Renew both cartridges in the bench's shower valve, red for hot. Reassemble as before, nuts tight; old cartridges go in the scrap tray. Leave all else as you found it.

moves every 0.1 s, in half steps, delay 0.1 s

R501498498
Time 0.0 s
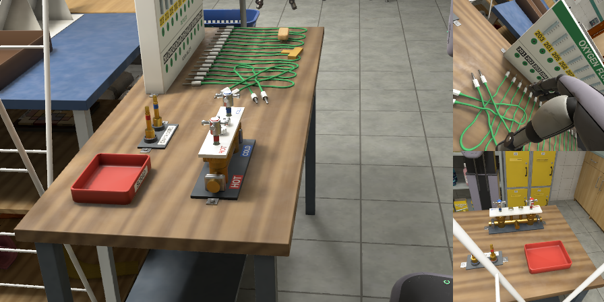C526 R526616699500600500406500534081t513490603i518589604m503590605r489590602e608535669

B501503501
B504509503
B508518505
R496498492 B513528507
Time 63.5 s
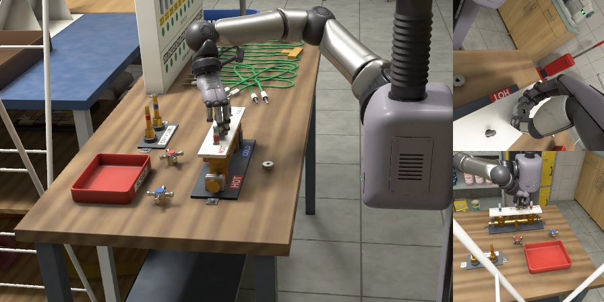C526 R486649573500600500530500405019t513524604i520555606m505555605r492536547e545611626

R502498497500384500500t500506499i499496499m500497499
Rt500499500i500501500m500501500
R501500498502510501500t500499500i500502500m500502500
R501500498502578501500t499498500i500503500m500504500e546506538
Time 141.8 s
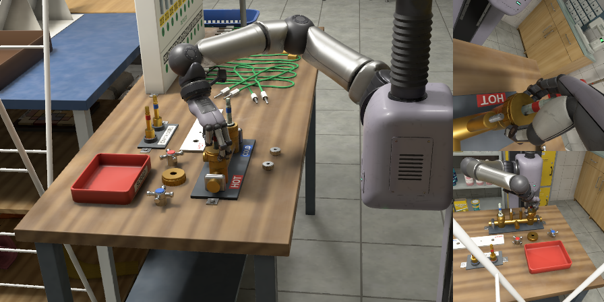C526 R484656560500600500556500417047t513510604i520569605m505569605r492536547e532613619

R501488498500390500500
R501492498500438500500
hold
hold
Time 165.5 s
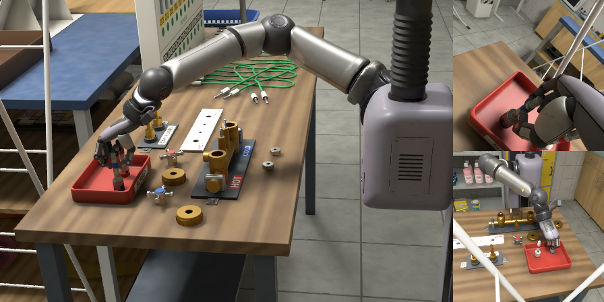C526 R430662557498598479400500509004t515527591i515551593m505537553r492536547e519607600

Rt499493500i499507499m500500505r500498505
Rm500500505r500498507
R501496498m500500505
R501486498t500500499m500500504r500500503
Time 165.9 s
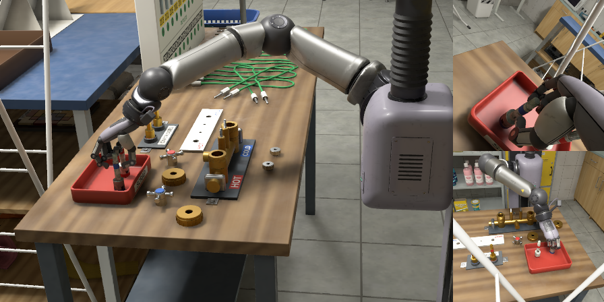C526 R429662557499598479400500509016t514519591i514559592m505537558r492534552e519607600

R501472498m500500503r500500502
R501446498
R501424498m500500501e508482499
R501418498e510482497
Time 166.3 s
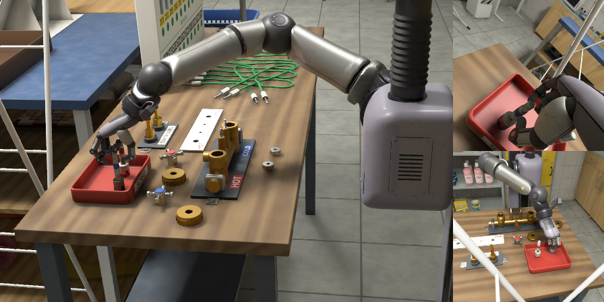C526 R429658557498598479400500509016t514519590i514559592m505537562r492534555e520606600

R503424502e510482497
R506450516502504501500e512486504
R510470537504508501500t500502501i500498500
R515488568506512499500t500506499i501493498m500500499r500500499
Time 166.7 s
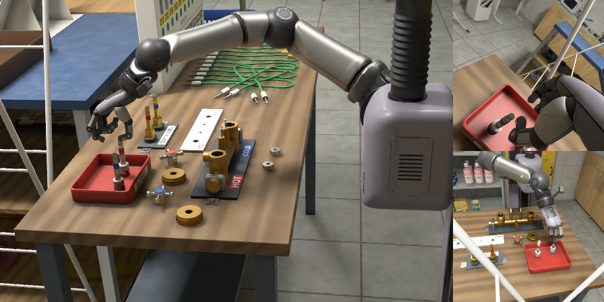C526 R430646558498598479400500509016t514519590i514559592m505537562r492534555e521603599

R521496597508516499500t500502500i500498500m500500501r500501500
R526496622508520499500t500508497i501492497m500500499r500500499
R529498637511522498500t500499501i500502501m500500501r500500501e546500556
R531498645511524498500t500498501e546506556
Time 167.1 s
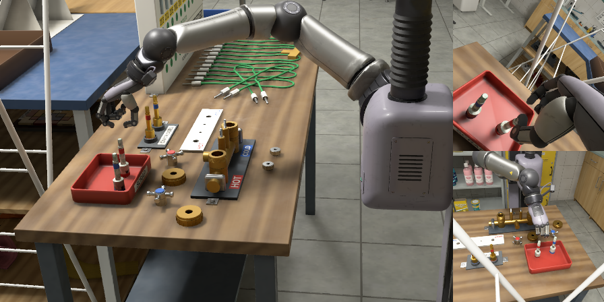C526 R432645573497599483402500518009t514524590i515555591m505537562r492534555e527601605

R531498648512524497500e544508552
R532498647512526497500e542508545
R532498647511526495500
R531498645511524495500
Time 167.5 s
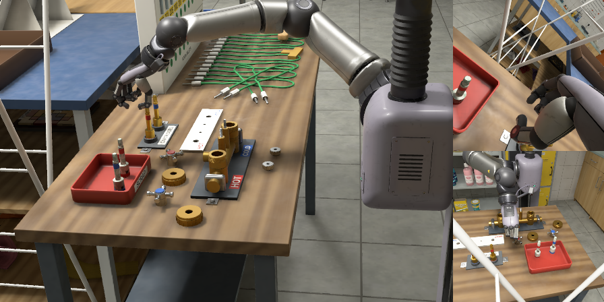C526 R438644598496599490405500532012t514522591i515557592m505537563r492534556e535602614

R529498644512524494500
R527498630511522495500
R524498611510518497500e514514518
R519498580507514497500
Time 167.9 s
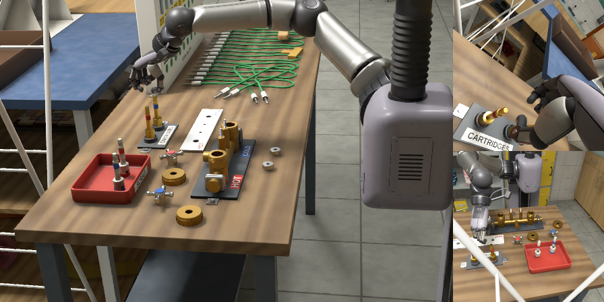C526 R443645626499600497411500546012t514522591i515557592m505537563r492534556e540604620

R513500551
R507498525504506498500
hold
hold
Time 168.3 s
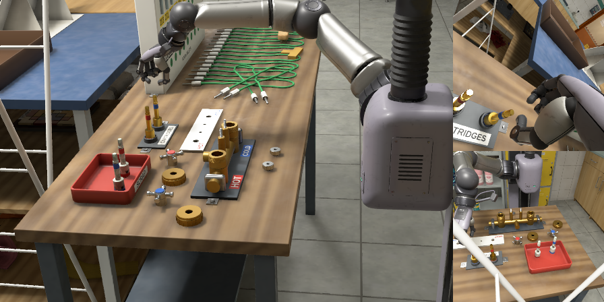C526 R445645635500600499414500551012t514522591i515557592m505537563r492534556e541605621

R500496497500500500500
hold
hold
R494504501
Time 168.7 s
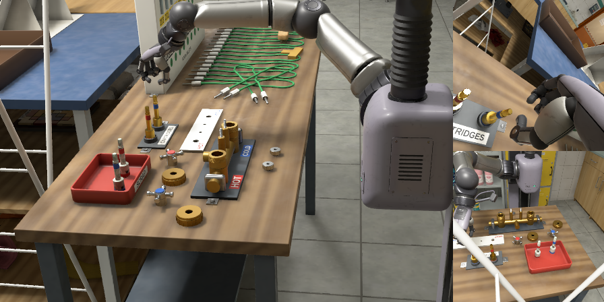C526 R445645635500600500414500551012t514522591i515557592m505537563r492534556e541605621

R490514503
R490536503
R494556501
R500560500
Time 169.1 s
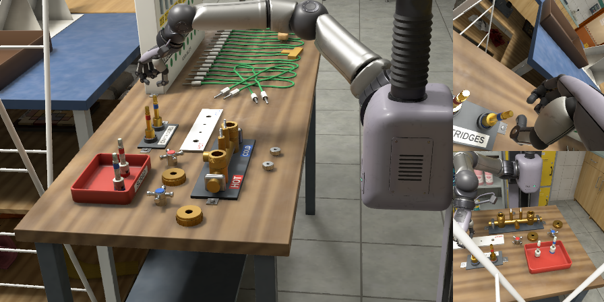C526 R444647636500600500414500551012t514522591i515557592m505537563r492534556e539606620

R501550498
R502528497
hold
hold
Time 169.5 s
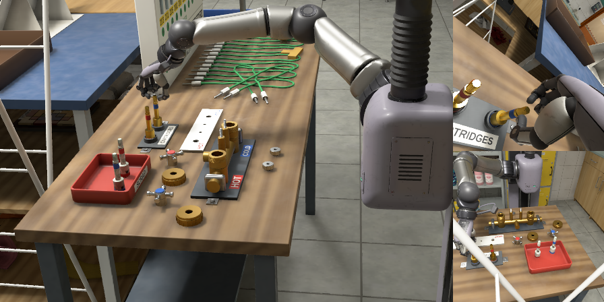C526 R443656636500600500414500551012t514522591i515557592m505537563r492534556e539608621

Rt500504500i500496500
Rt500505500i500495500
Ri500495500
Ri501495500
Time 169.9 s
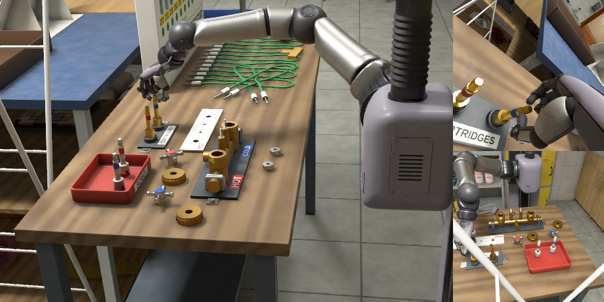C526 R444656636500600500414500551008t514524591i515554592m505537563r492534556e539608622

Ri501495500
Rt500501500i500495500
Rt500502500i500495500
Rt500503500i500495500
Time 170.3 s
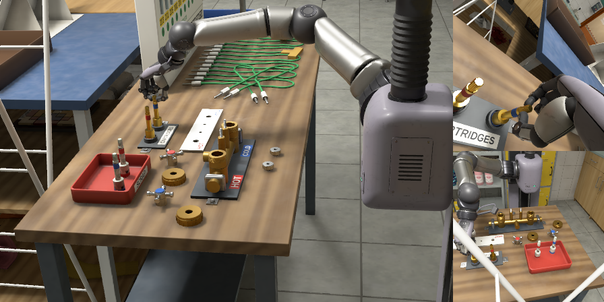C526 R444656636500600500414500551003t514527591i515548592m505537563r492534556e539608622

Rt501501499i501498499
Rt501505497i501495496m500500498r500500498
Rt501510494i502491493m500500497
Rt501511494i502490493r500500497
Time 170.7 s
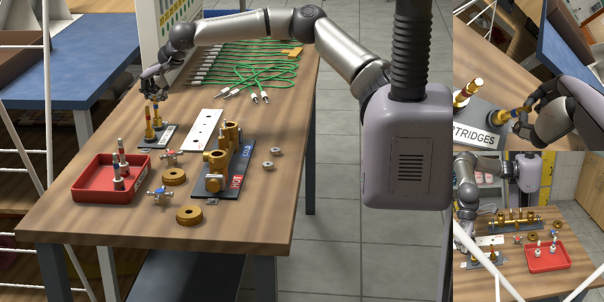C526 R444656636500600500414500551001t515528590i516546592m505537562r492534555e539608622

Rt501512495i502489494m500500497
R501498498m500500497r500500498
Rr500500498
Ri502489493m500500497r500500498
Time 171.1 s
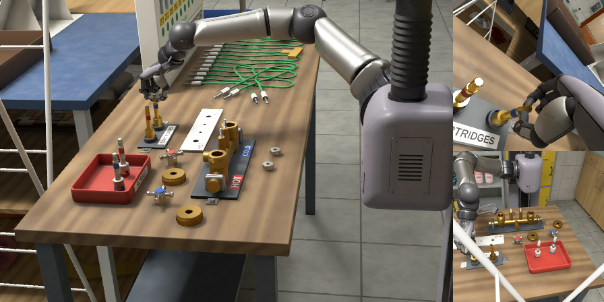C526 R444656636500600500414500551000t515529591i516546592m505537558r492534552e539608622

hold
Rm500500497r500500498
hold
hold
Rt502511494m500501498r500501498
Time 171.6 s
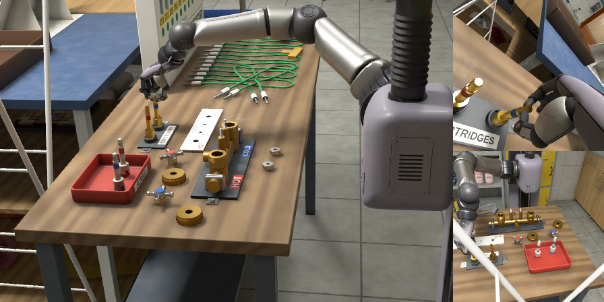C526 R444656636500600500414500551000t514529591i516546592m506537554r492534550e539608622

R500500497
hold
hold
R500488497r500501499
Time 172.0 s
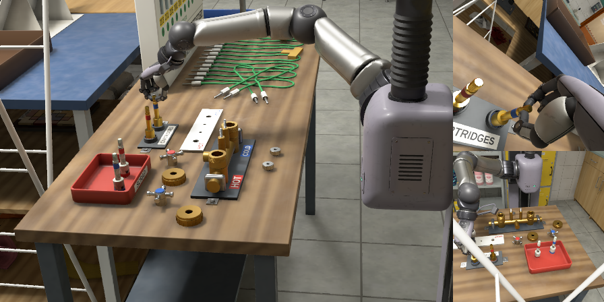C526 R443656636500600500414500551001t514529590i516546592m506538553r492535548e539608621

R501470498500498500500
R504438495
R510412490e508478496
R526400477500496500500e524472500
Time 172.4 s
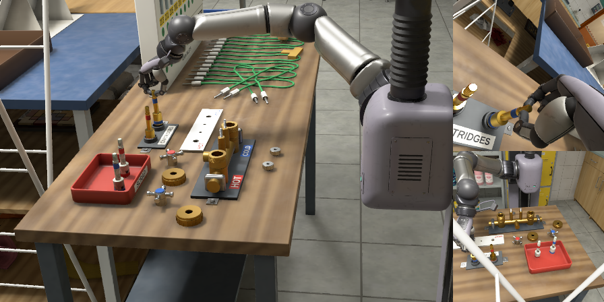C526 R444651636500600500414500551001t515529590i516546592m506538553r492536547e539607621

R547402462500492500500e545470510
R573426439500488500500e571476524
R597452420500484500500
R615478405500482500500
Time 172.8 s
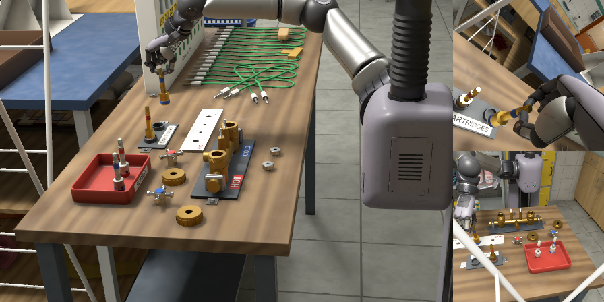C526 R452636629500600500411500546001t515529590i516546592m506538553r492536547e546602622

R625492398500480500500
R627496392500480500500e591532538
R625500395500480497500e572552537
R611502405500482497500e551558532
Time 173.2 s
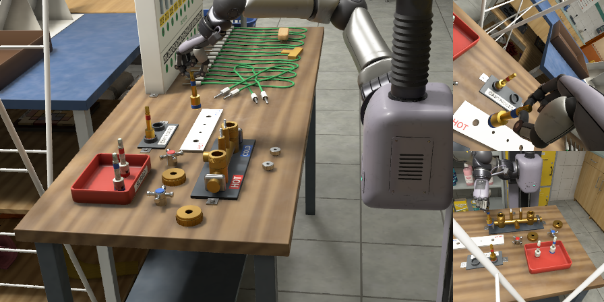C526 R472634612499600500407499536001t515529590i516546592m506538553r492536547e563604629

R593506422500484497500e536556526
R567514445498488499500
R544522463
R522520479
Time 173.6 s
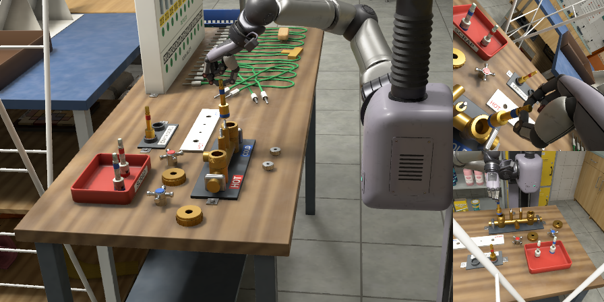C526 R488636600499600500404499528001t515529590i516546592m506538553r492536547e570613634

hold
hold
hold
hold
hold
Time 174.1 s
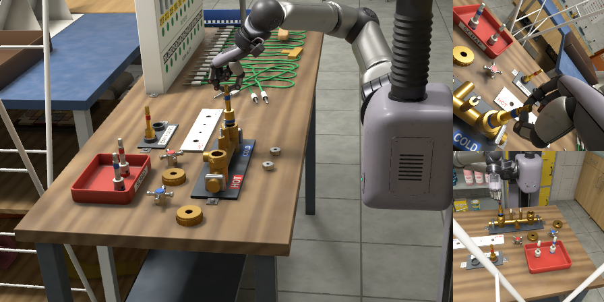C526 R490638598500600499404500527001t515529590i516546592m506538553r492536547e571615635

R498500499
R497502500
R497506500
R498508499
R500508497
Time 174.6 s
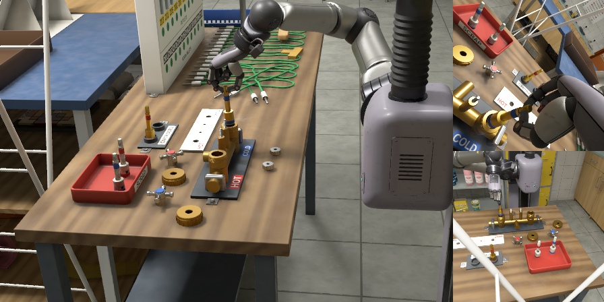C526 R489639598500600499404500527001t515529590i516546592m506538553r492536547e571615635

R501508498
R501510498
R501512498
R502512497
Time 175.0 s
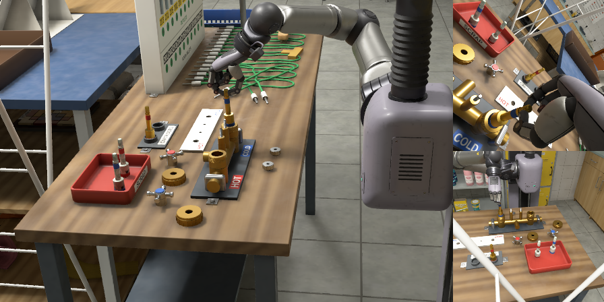C526 R489641598500600499404500527001t515529590i516546592m506538553r492536547e572616635

R502512497
R502510497
R501510498
R501510498
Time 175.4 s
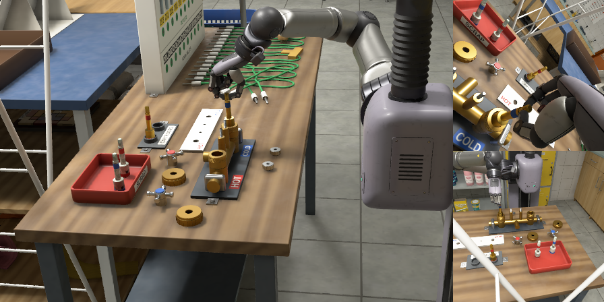C526 R490643598500600499404500527001t515529590i516546592m506538553r492536547e572617635

R502512497
R504512498
R504512498
hold
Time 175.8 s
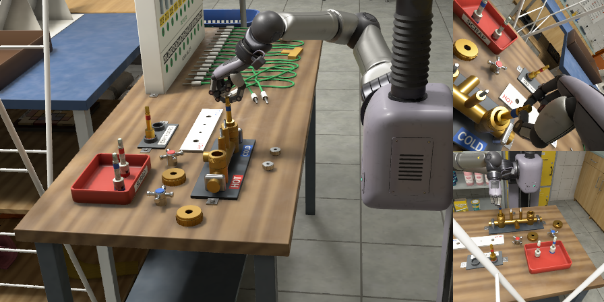C526 R490645598500600499404500527001t515529590i516546592m506538553r492536547e573619636

hold
hold
R500500497501498498500t501508496i502491495
Rt500503499i500497499
R500498497t500499500i500501500
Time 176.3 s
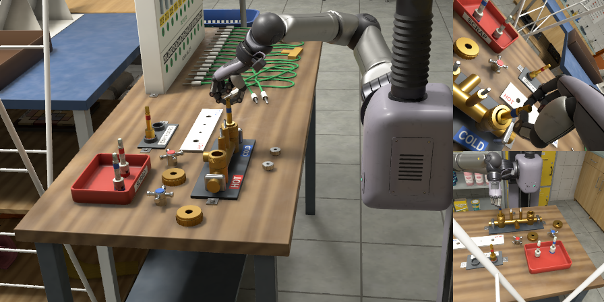C526 R490646598500600500404500527001t515528590i516546592m506538553r492536547e573619636

R501496498t500498500i500502500
R501484498t500497500i500504500
R498472499t500496500i499504499
R500452497t499491500i498511500m500499504r500499504
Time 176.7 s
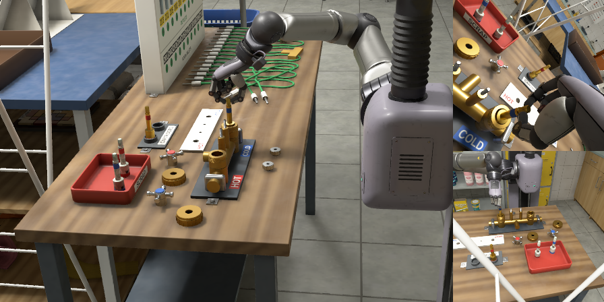C526 R490645598500600500404500526005t515526591i515549592m506538553r492536547e573619635

R498442499t499493500m500500505
R490448503500502503500t499497500i499507500m500500505r500499505e487482493
R477466508500508500500m500500505r500499505e479484495
R449486520500516500500t500501500m500499504
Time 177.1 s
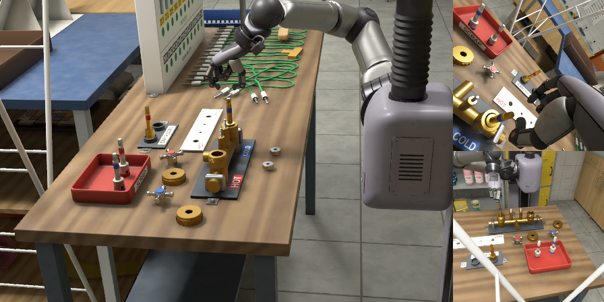C526 R489636599500600500404500527017t514519591i514559592m506537558r492534552e572615634

R420496529500524500500t500502500i500499500m500499504r500500503
R391504542500534500500t501503499i501496499m500500502r500500501
R369510551502540501500t501502500i501498500r500500501
R356522556502546501500t501504499i501496499r500500499
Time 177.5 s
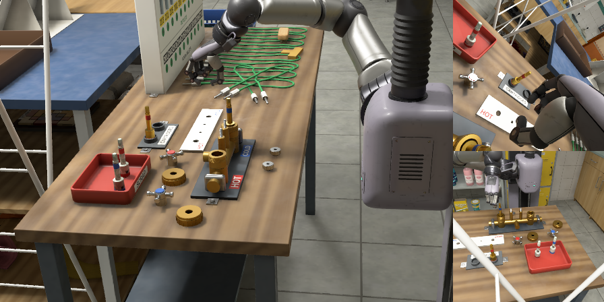C526 R476636604500600499409501541013t514521590i514557591m506537562r492534555e564609632

R353532557502546501500t500500501i500501500r500500501e384472441
R365540553502542501500t500499500i499501500
R384540547502536501500r500500501
R414530534500528503500t500499500
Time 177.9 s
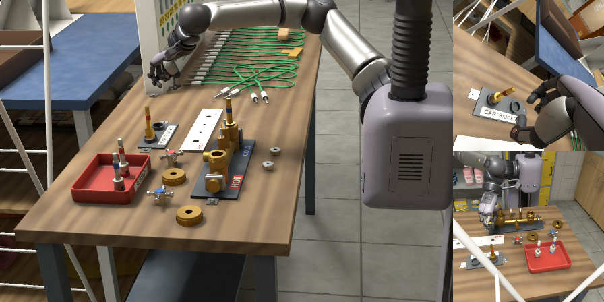C526 R451641614501600499422501563012t514522591i514557591m506537562r492534556e545603622

R442520522502520504500
R470510511
hold
hold
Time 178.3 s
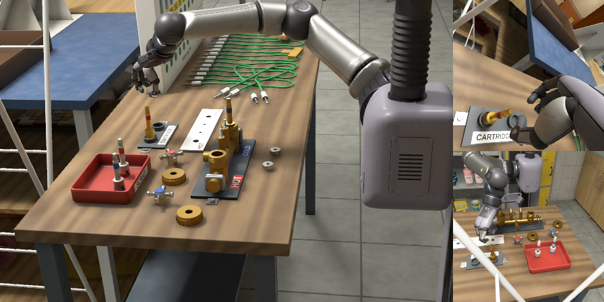C526 R442645618500600500430500571013t514522591i514557591m506537562r492534556e534604615

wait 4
R501496498
hold
hold
hold
R500502500500490500500
R496512502500482500500
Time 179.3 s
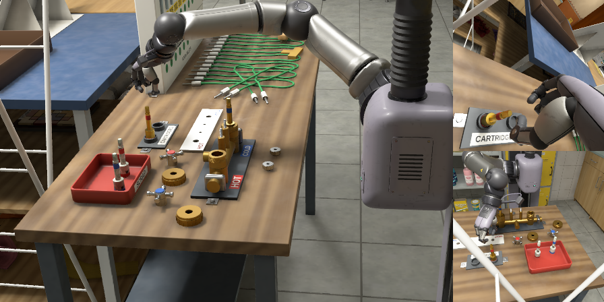C526 R441645618500600500430500571013t514522591i514557591m506537562r492534556e533604615

R496536502
R497556500500490500500e499526514
R500560500
R501548498
